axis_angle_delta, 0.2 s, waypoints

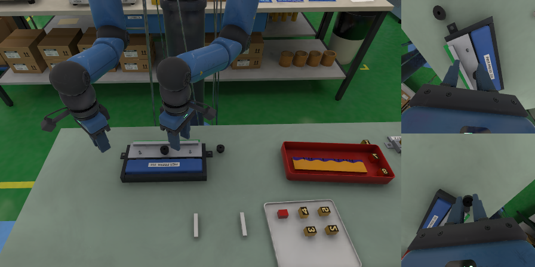R 438 -217 88, 0 1 -100, -69 -73 0, 23. L 423 6 87, 0 0 -100, 86 -50 0, 40. Base. Camera 889 68 631, -67 0 -74, 0 100 0

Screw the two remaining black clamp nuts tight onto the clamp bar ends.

right position: 0.0 0.0 0.0; rotation: -0.77 -0.64 -0.01 0.1; gripper: 0.0
left position: -0.7 3.4 0.0; rotation: 0.01 0.02 1.00 27.5
base: 0.0 0.0 0.0
